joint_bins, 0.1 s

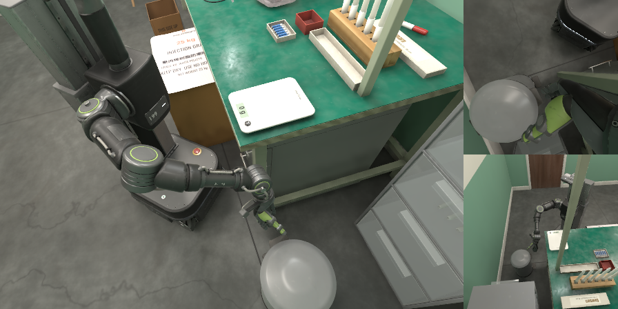R joints 97 24 55 71 -90 -54 -111, 607 -119 492, 77 -25 -59, -56 19 -81, 83, tips 16 -2 113, 25 101 110, 6 102 115, -11 102 110, -29 97 91. Torso joints 439. Camera 688 -378 1315, -35 45 -82, 87 49 -10

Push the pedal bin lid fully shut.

done
